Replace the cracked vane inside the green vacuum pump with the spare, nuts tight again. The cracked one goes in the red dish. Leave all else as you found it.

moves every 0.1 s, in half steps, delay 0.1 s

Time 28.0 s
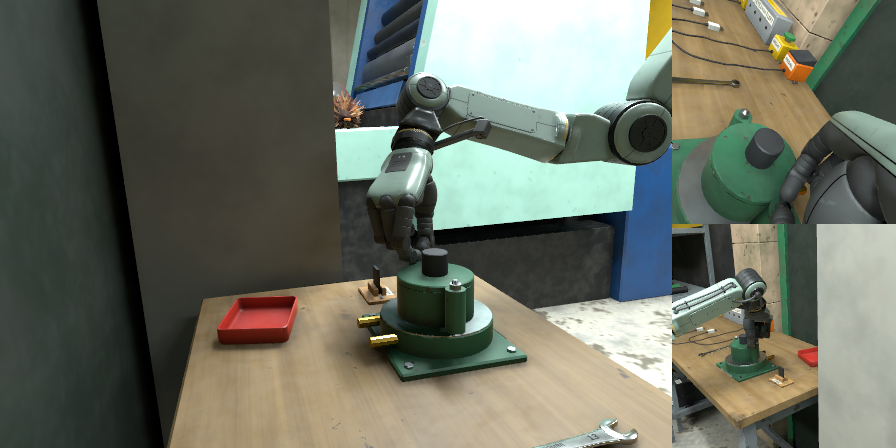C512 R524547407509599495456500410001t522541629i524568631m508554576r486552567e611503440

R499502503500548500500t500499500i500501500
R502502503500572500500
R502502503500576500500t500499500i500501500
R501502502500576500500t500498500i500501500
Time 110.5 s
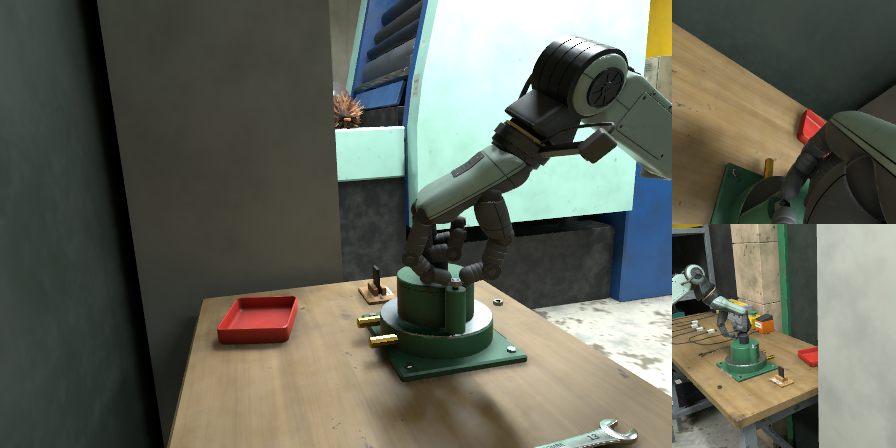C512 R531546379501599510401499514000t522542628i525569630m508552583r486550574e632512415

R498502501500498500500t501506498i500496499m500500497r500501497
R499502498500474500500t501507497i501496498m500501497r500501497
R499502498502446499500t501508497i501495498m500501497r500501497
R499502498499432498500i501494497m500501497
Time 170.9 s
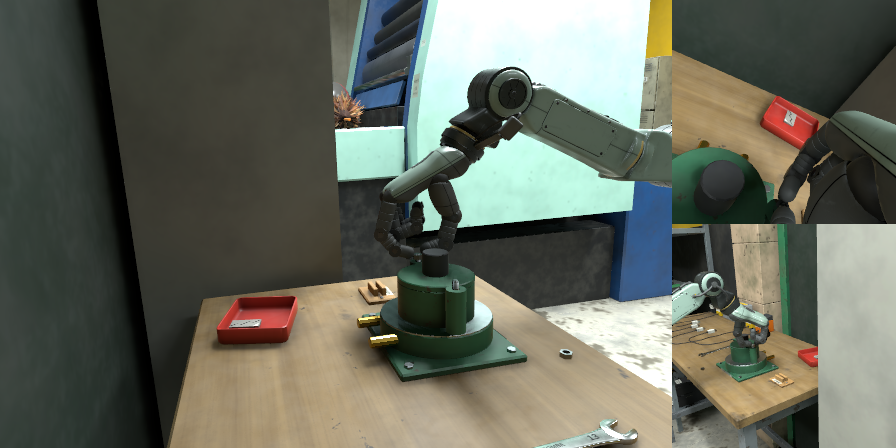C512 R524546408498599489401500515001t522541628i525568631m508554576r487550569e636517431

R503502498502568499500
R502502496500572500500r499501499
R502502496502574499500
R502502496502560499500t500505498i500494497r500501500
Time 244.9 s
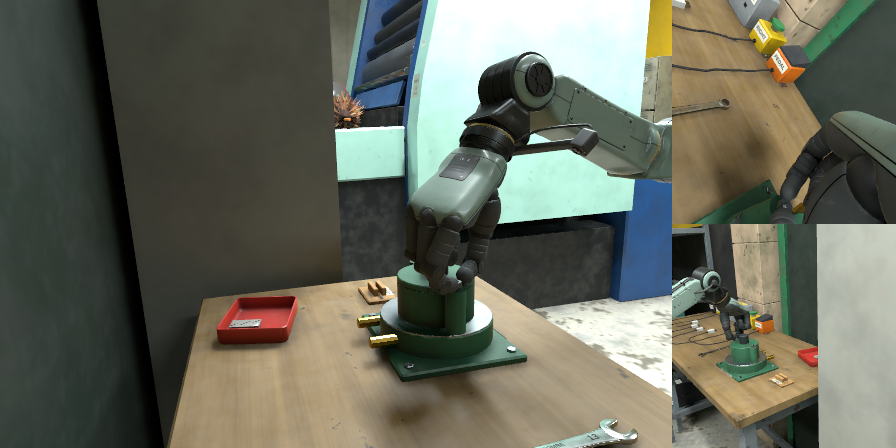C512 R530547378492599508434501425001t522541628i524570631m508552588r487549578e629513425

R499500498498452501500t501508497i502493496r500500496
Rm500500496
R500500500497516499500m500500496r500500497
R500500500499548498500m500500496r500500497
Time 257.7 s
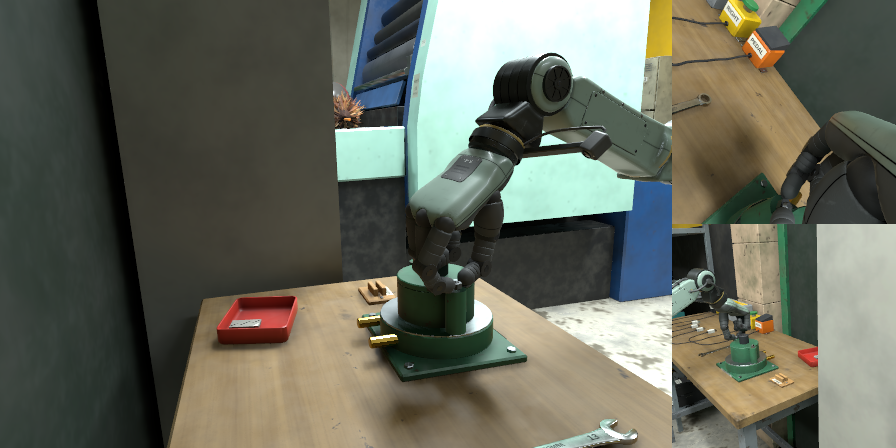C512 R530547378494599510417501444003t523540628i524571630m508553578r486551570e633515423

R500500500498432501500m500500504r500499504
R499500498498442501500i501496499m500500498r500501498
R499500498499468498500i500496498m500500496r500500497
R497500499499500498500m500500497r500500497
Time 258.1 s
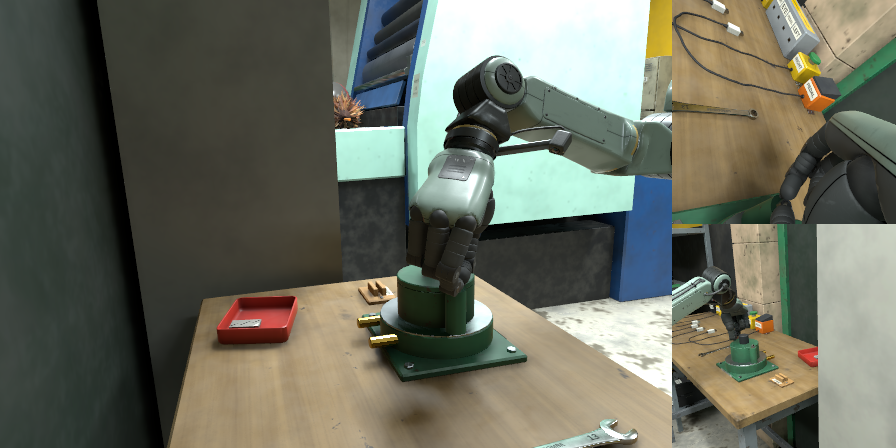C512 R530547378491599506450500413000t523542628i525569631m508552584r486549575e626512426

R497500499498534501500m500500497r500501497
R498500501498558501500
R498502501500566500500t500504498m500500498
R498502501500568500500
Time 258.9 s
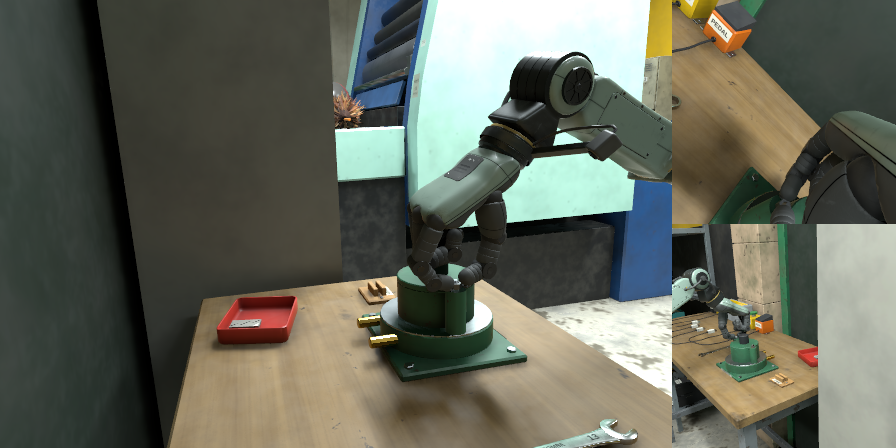C512 R530547379498599510401500485000t523542628i524569631m508553580r486550571e634514419

R498502501500556500500t500505499i501496498
R498502501500504500500t500501499i500499499m500499500r500500501
R498502501502454499500t500499500i500501500m500499502
R498502501502432499500
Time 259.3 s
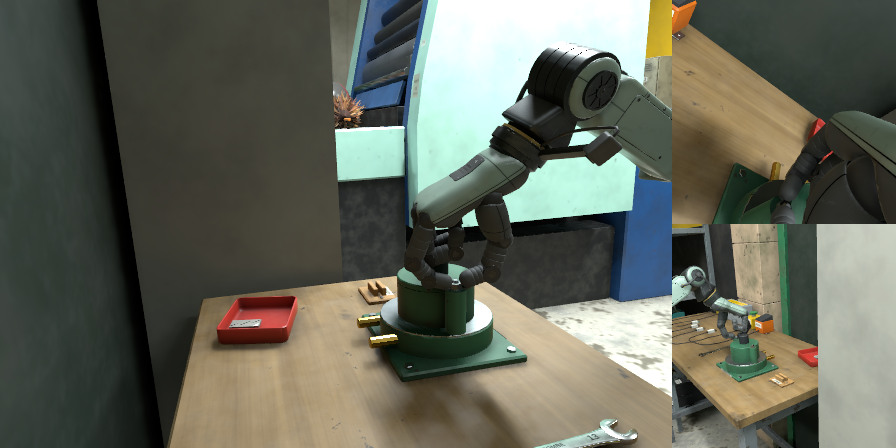C512 R530547379499599511400500492000t523541628i524569630m508553579r486550571e634514418

R500502500500430500500t500499500i500502500m500500501
R500502500498430501500t500499500
R499500498497430499500t499501500i500499500m499500509r500498509
R499500498499430498500t499504499i500496499m500500507r500498507
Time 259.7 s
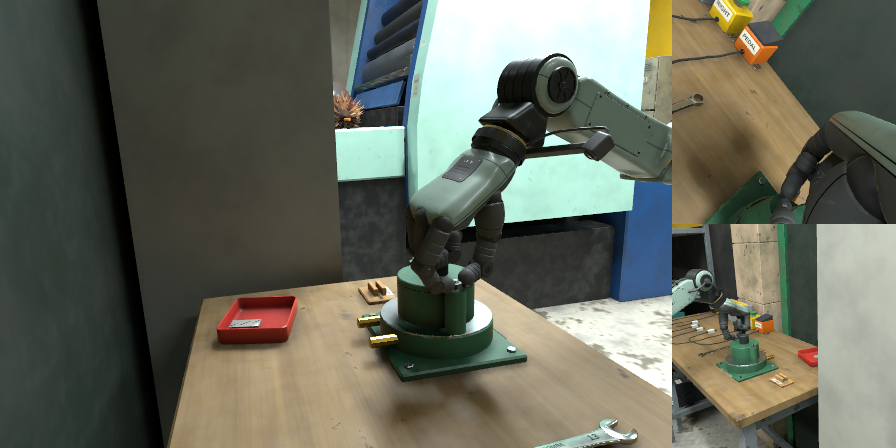C512 R530547379494599510415500448002t523540628i524571630m508553580r486550571e634515422

R499500498499432498500m500500503r500499503
R499498498497434499500t500504499m500500497r500501497
R497498499498456501500
R498500501498486501500m500500497r500501497
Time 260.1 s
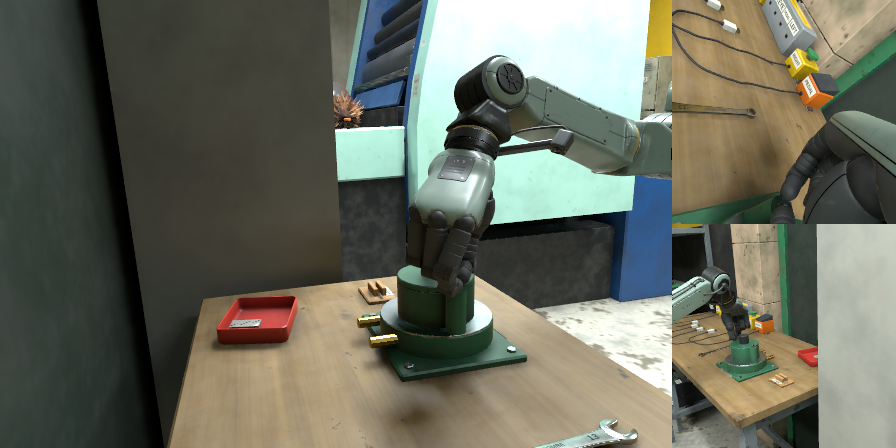C512 R530547378491599506450501413000t523542628i524569630m508552584r486549575e626512426

R500500500497522499500
R500500500497552499500i501497498
R498500501500564500500t500504499i501496498m500500498r500500499
R498502501500566500500r500500498
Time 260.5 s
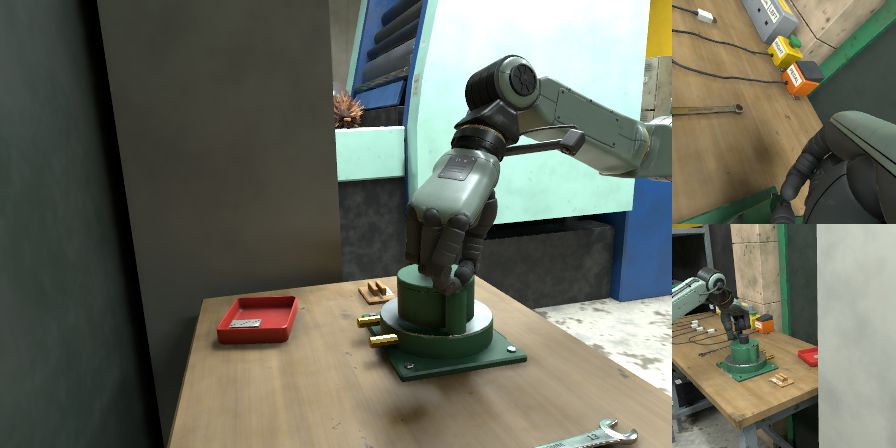C512 R530547378493599508425500433000t523542628i525570630m508552582r486550573e631514424

R500502500500568500500i501495498m500501498
R500502500501568502500m500501498
R498502501501568502500t500505498r500501499
R500502500500568500500
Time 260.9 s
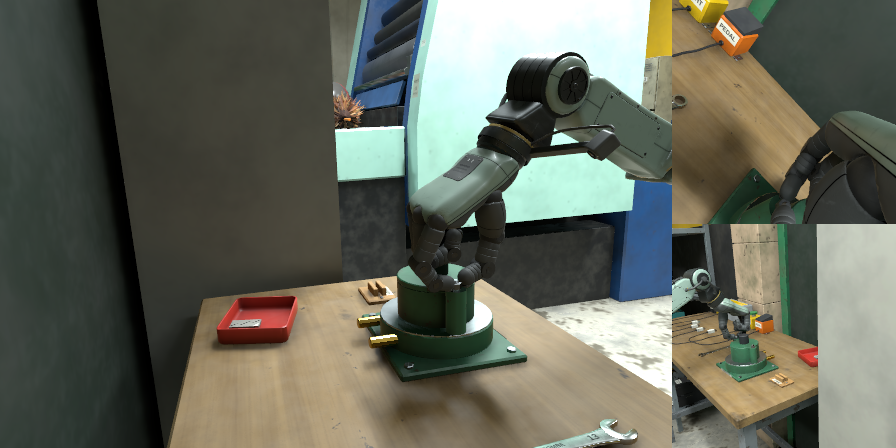C512 R530547379497599510404500473000t523542628i525569631m508553580r486550571e634515421

R500502500500566500500m500500499
R498502501502526499500t500502499i500498499
R497502499502470499500t501500500i500501500m500500501r500499500
R498502501500438500500t500499500m500500501
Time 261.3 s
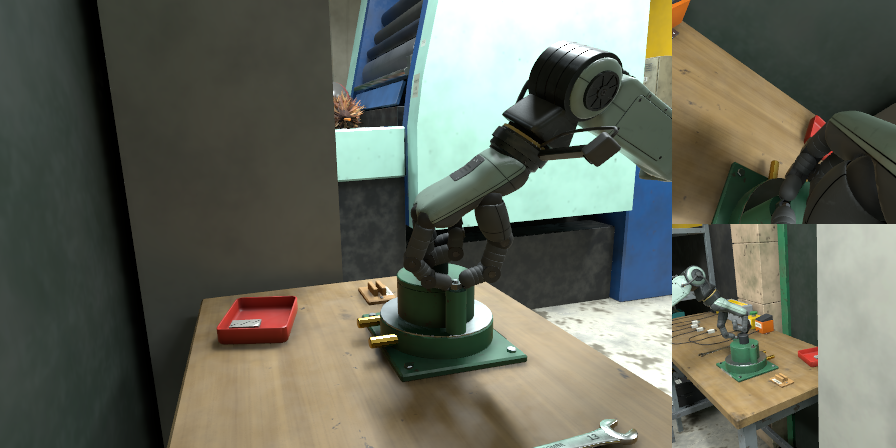C512 R530547379500599510400500502000t522542628i525569630m508553579r486551571e633513416

R498502501500430500500i500502500
R500502500500430500500t500499500
R499502498500430500500t499500500i499500500m500499503r500499504
R499500498499432498500i500496500m500499510r500499509
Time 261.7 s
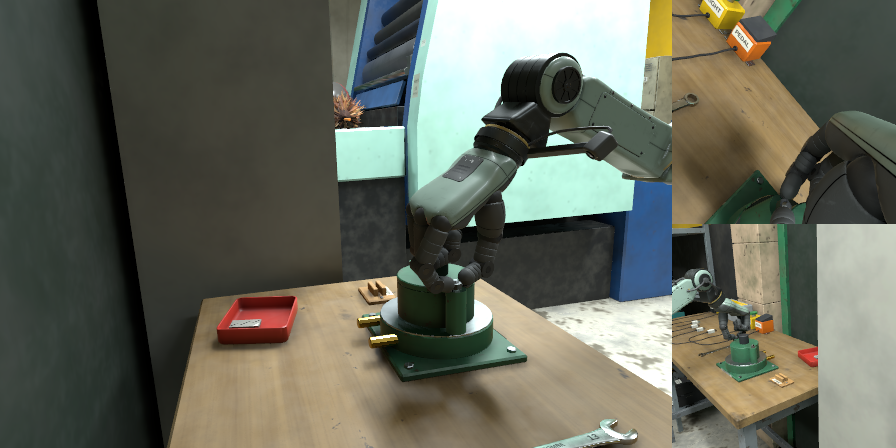C512 R530547378494599510415500447002t523541628i525571630m508553580r486550572e633515423

R499500498497432499500r500499508
R500500500497430499500i501495500
R500500500499446498500t500502499i500499499
R500500500499474498500t501505498i501496497m500500498r500500498
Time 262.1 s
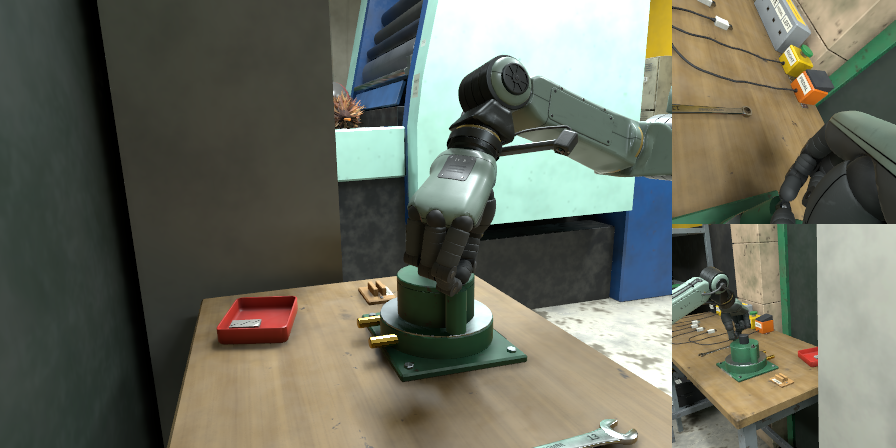C512 R530547378491599506449500414001t522540628i525568631m508552589r487549579e626512426

Rt501507497i501495496m500499496r500500496
R500500500t501506498i501495497
Rt501507498i501494497m500500496r500500497
R500500500500516500500i501493497m500500496r500500497
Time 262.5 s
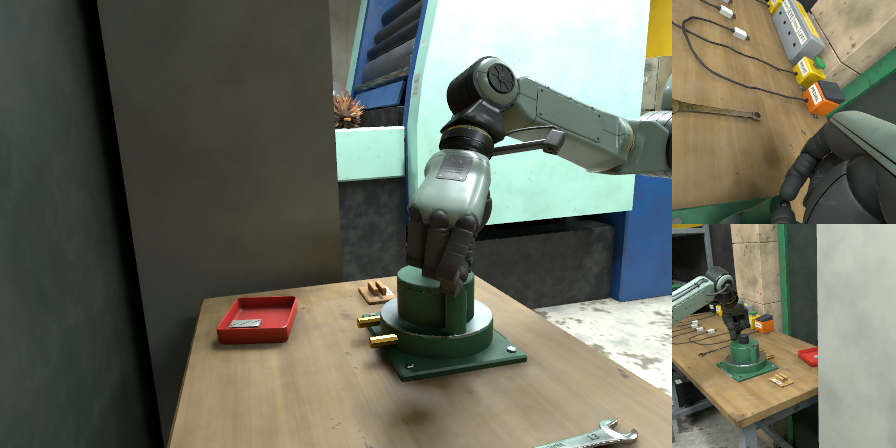C512 R530547378491599505451500413000t522541628i525569631m508552586r487549576e626511426

R500500500500542500500m500500496r500500497
R500502500500560500500i501493496m500500496r500501497
R500502500500568500500t501507497m500500496r500501497
R500502500501568502500
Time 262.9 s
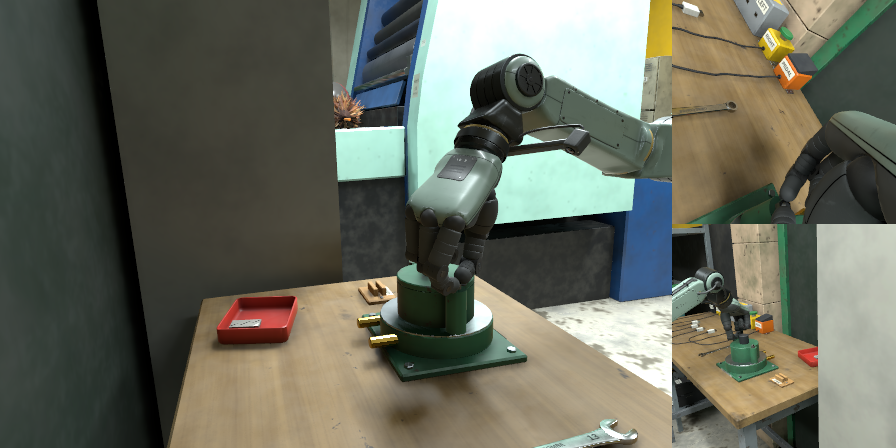C512 R530547378494600508425500434000t522542628i524569631m508552581r487549572e630514425

R501502502501568502500m500501497r500501497
R501502502501568502500
R501502502500568500500
R501500502500568500500m500501498r500501498
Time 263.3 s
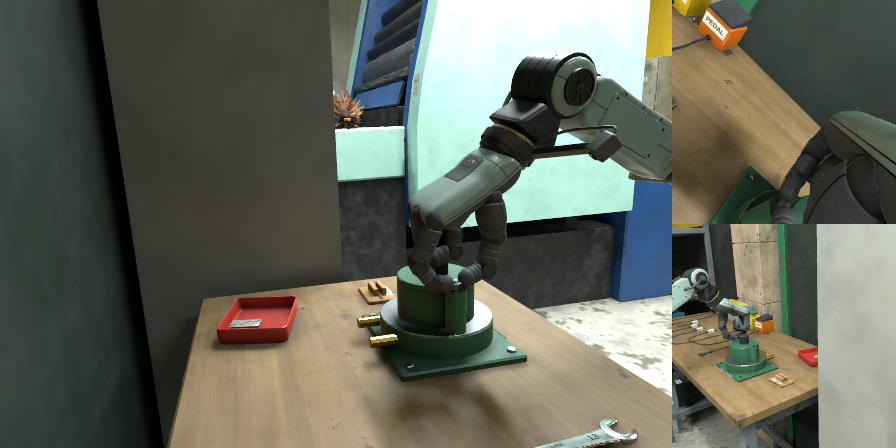C512 R530547379498599510402500481000t522542628i524569631m508553577r486550569e634515420

R500500500503546501500t501504499i501495498m500501499r500501499
R500500500503492501500t500501500i500499500m500500501r500500501
R500500500500448500500t500499500i500501500m500499501
R498502501500432500500r500499501
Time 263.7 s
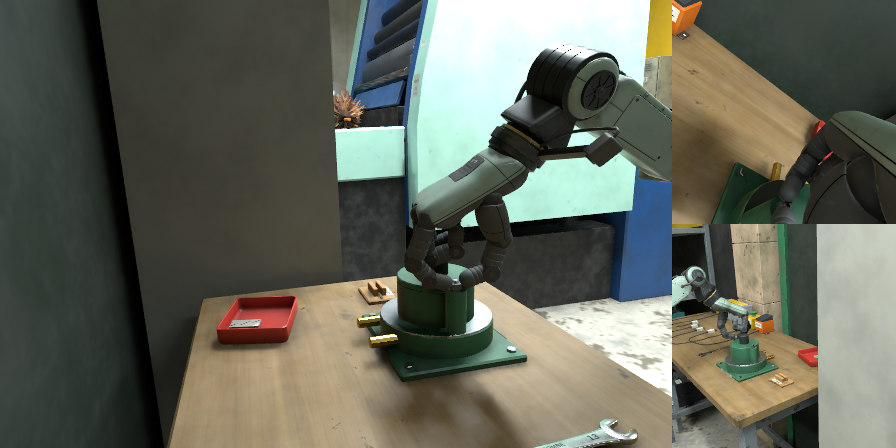C512 R530547379499599511400500495000t523542628i524569631m508553577r486551568e633513417

R500502500500430500500t500498500i500501500
R499502498499432498500i500501500
R499502498497432499500t500502500i500498499m500500512r500498511
R502500499497430499500t500505499i501496498m500500510r500498509
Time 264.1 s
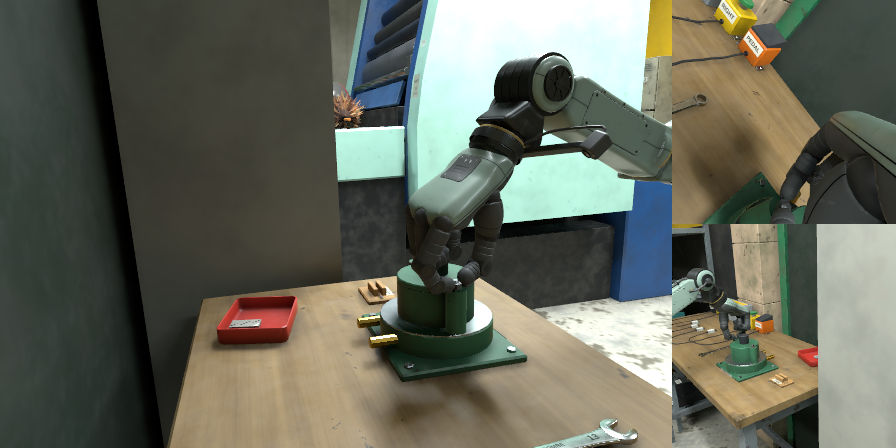C512 R530547378495599509416501446003t523540628i524570631m508553577r486550569e633515422

R500500500500432500500m500500506r500500505
R499500498500438500500i501496498m500500498r500501498
R499500498497464499500t500504499i501495498m500500496r500500496
R498500501497496499500r500500497
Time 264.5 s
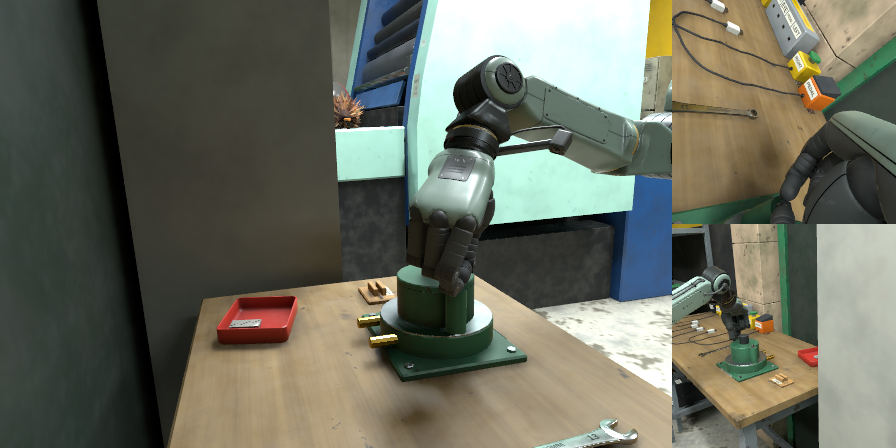C512 R530547378491599506450500414000t523542628i525569630m508552585r487549576e627512426

R498502501500530500500m500500497r500501497
R498502501500556500500
R498502501500566500500t500505498m500501497r500501498
R498502501500568500500
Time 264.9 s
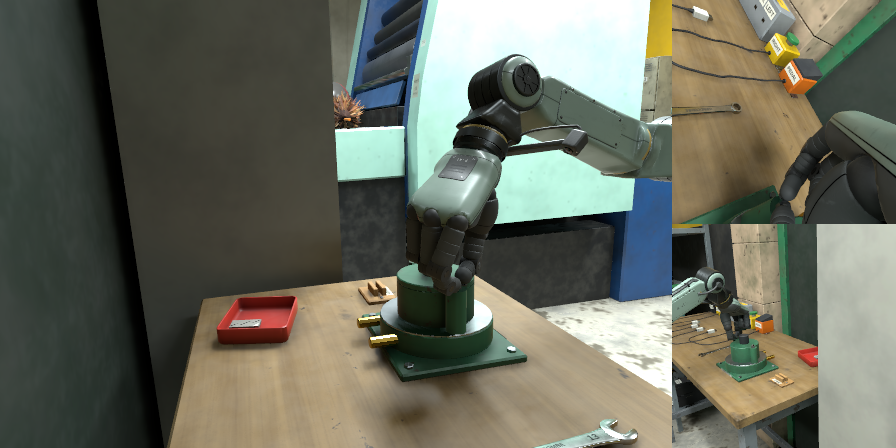C512 R530547378493599508424500435000t523542628i525569631m508553581r487550572e631514424

R498502501500568500500t500506497i501494497m500501498r500501498
R498502501501568502500
R499502503501568502500
R499502503500568500500t500507497i501493496m500500498r500500498
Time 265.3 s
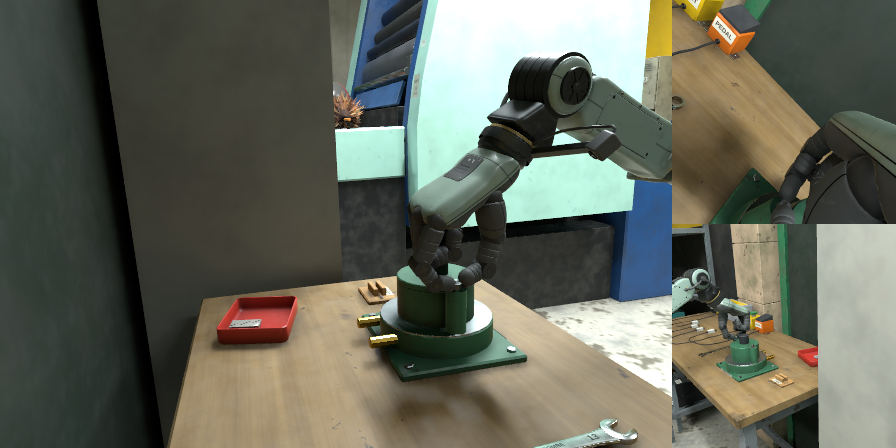C512 R530547379498599510402500482000t523542628i525569631m508554579r486551570e634514419

R499502503500562500500t500506498i500494497
R498502501502516499500t500502499i500498499m500500499r500500499
R498502501502460499500t500499500i501500500m500500501r500500501
R498502501500434500500i500501500
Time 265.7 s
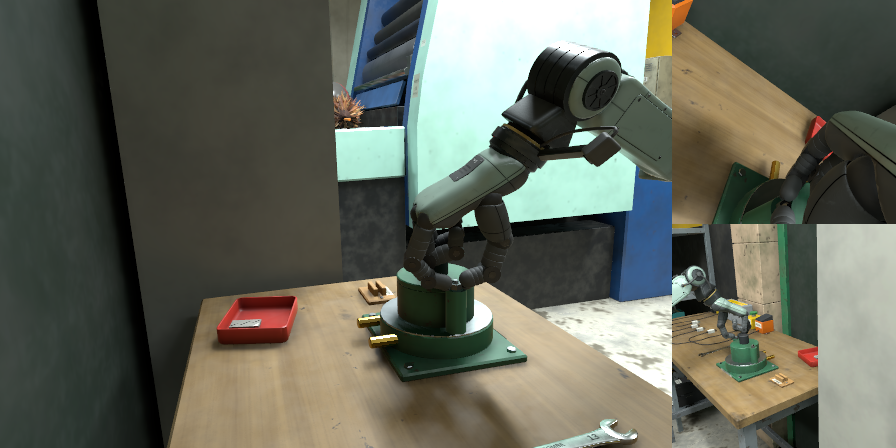C512 R530547379500599511400500494001t523542628i525569631m508554578r487551569e633514418

R498502501498430501500t500499500i500502500
R499500498498430501500t500499500m500500501
R501500497500430500500t499501500i499499500m499499511r500497510
R501500497500432500500t499504499i500496499m500499510r500498509
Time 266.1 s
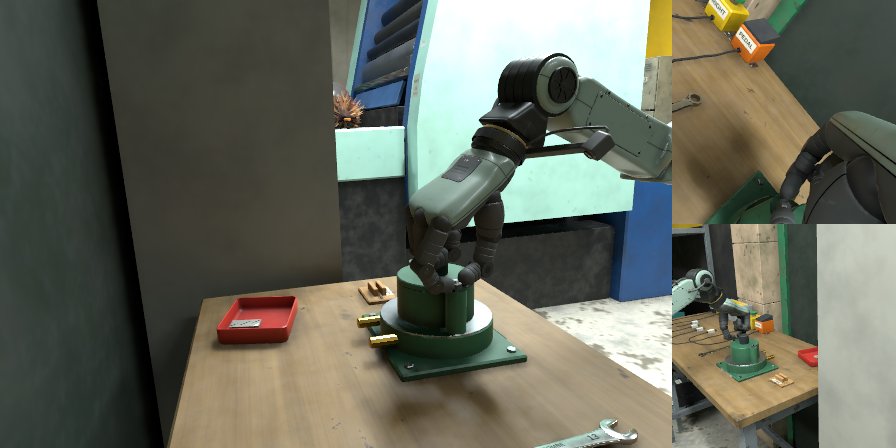C512 R530547379495599510413500450003t523540628i525571631m508553579r487551570e634515422

R500500500497432499500m500500505r500499505
R498500501497432499500t500504499m500500498r500501498
R497500499498450501500i501496498m500500496
Rm500500496r500500497
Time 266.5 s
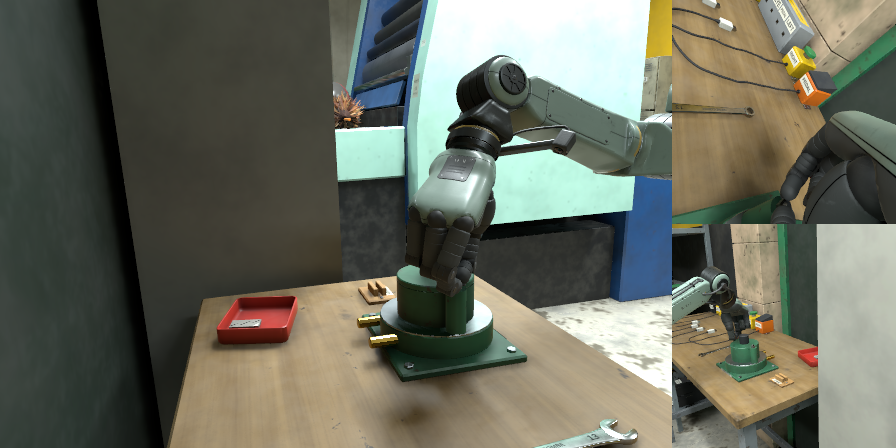C512 R530547378491599506447500415000t523542628i524570631m508553586r487549576e628512426

R499500498499516498500r500500498
R500500500499548498500
R500500500498562501500
R500500500499566503500
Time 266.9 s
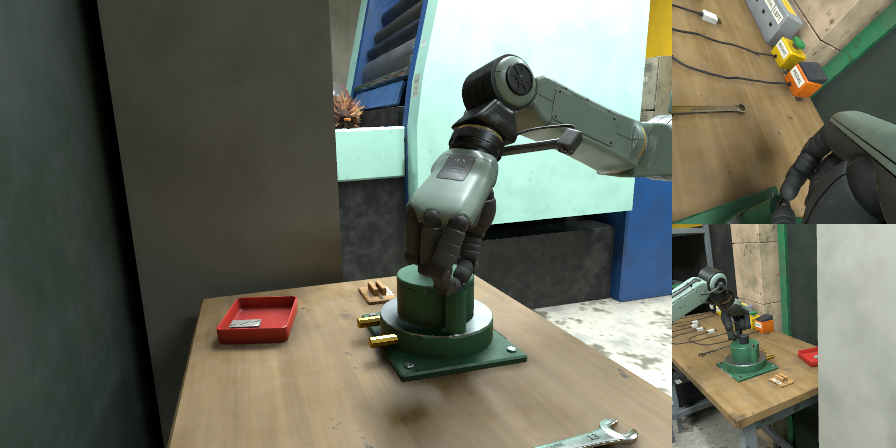C512 R530547378493599508427500432000t522542628i525570631m508553582r487549574e631514425

R500502500501566502500
R500502500500566500500t500504499i500495498m500500498r500501498
R500502500500568500500
R500502500501568502500t501505498i501494497m500500497r500501497
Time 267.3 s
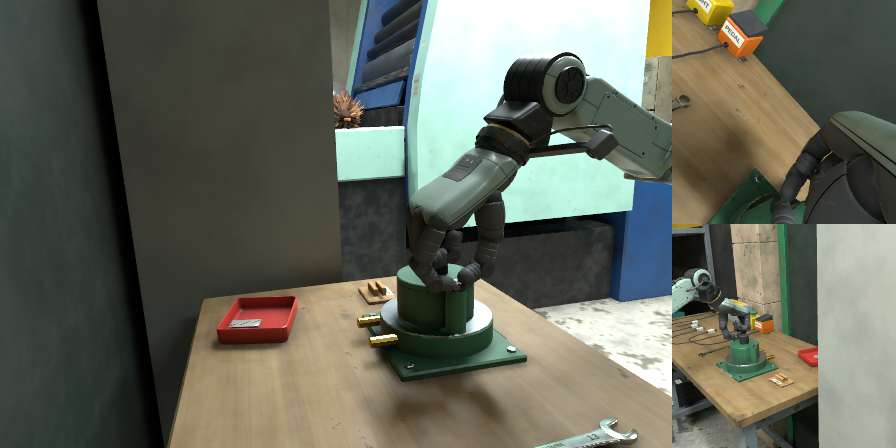C512 R530547379498600510403500477000t522542628i524569631m508553581r487550572e634515420

R500502500501568502500
Rt500503499i500497498m500500499r500500499
R499500498500480500500t499500500i500500501m500500501r500500501
R497500499500442500500t500499500i500501500
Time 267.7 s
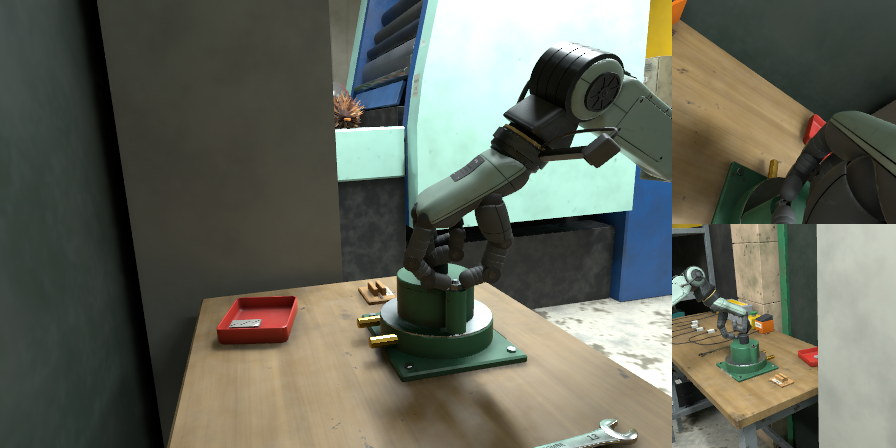C512 R531547379500599510400500504000t522542628i524569631m508553579r487550570e633513416

R498502501500432500500t500499500
R500502500500430500500t500499500i500502500m500500501
R499500498500430500500t500498500i500502500
R499500498499430498500t500502500i500497499m500500509r500498508
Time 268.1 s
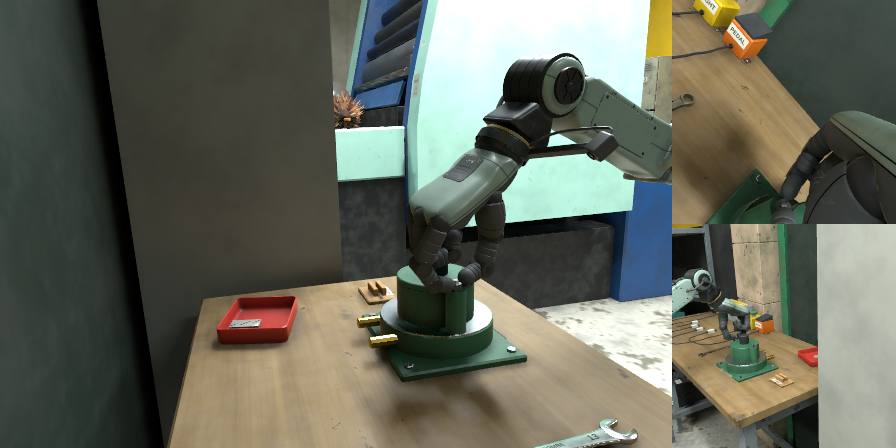C512 R530547379494599510414500449003t522540628i524572631m508553581r486550572e633515423

R499500498497430499500t501505499i501495498m500500506r500498506
R500498500497432499500t500505499i501494498m500500502r500499502
R500498500497442499500t500505498i501494497m500500497r500500497
R500500500498468501500i501492496m500500496
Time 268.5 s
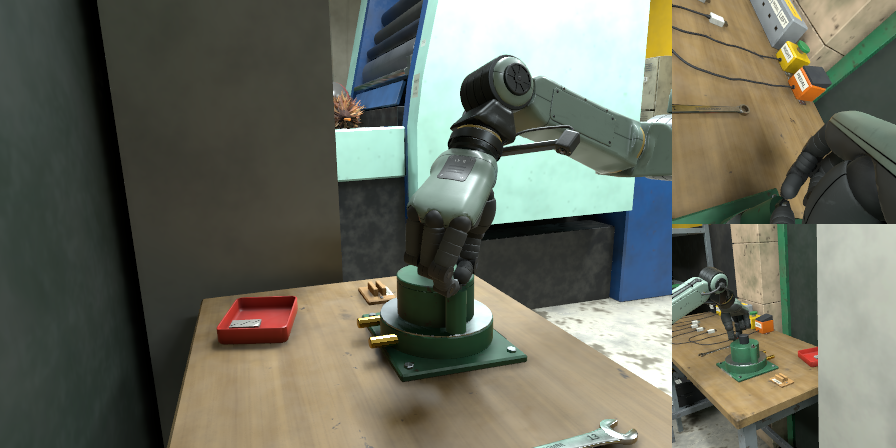C512 R530547378491599507444501417000t523542628i524570631m508552586r487549576e628513425

R499500498498490501500i501496498m500500496r500501497
Rt500504499r500501497
Rt500505499i501495498m500501497r500501497
R499500498500510500500i501495497m500501497r500501497
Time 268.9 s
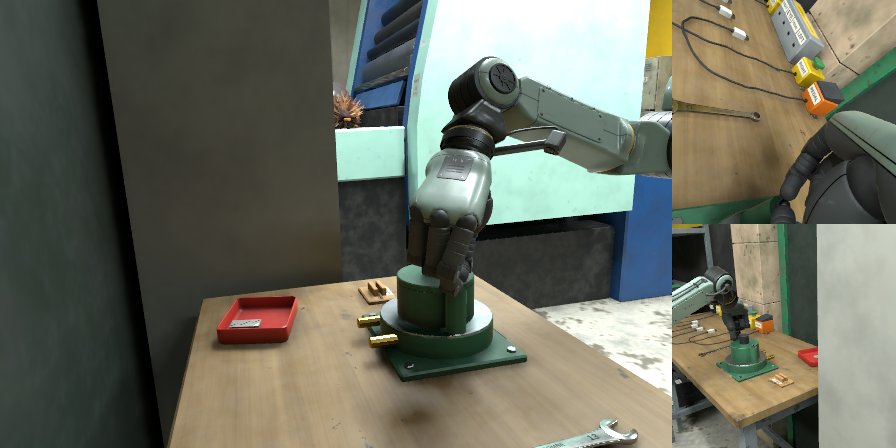C512 R530547378490599505451500413000t523542628i525569631m508553581r487550572e626512426

R500502500500536500500t501507498i501494497
R500502500500558500500t501507497m500500498r500501498
R500502500500566500500i501493497m500500498r500501498
R500502500500568500500m500500498r500501498
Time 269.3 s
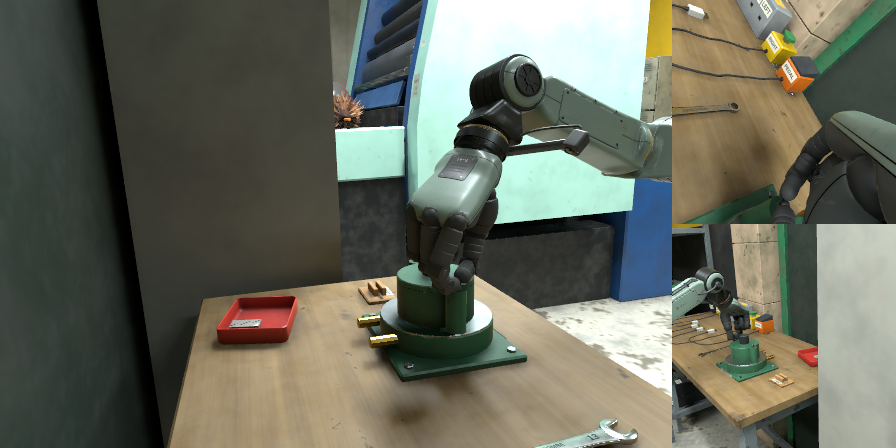C512 R530547378493599508422500437000t523542628i525569631m508553578r486551569e632514424

R498502501500568500500
R498502501500568500500
R500502500501570502500
R500502500503570501500
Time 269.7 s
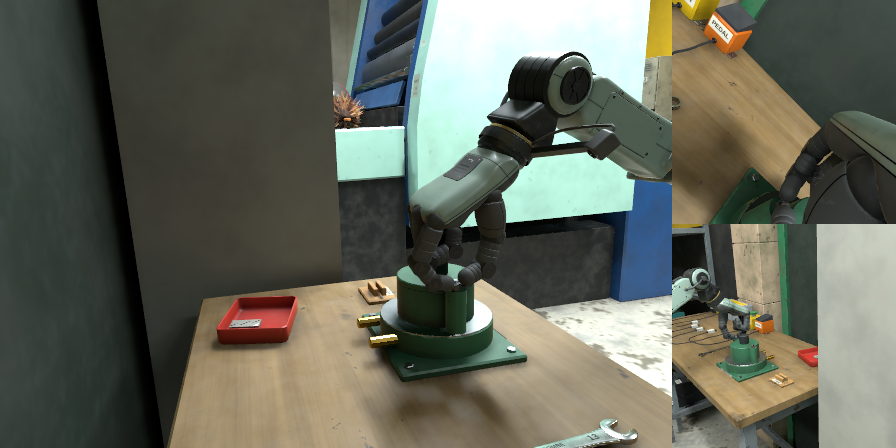C512 R530547379498600510401500485000t523542628i525569631m508553577r486552568e634514419

R500502500502556499500t501505498i501495498
R500502500500504500500t500501499i500499499
R500502500500454500500t500499500i500501500
R498502501500434500500
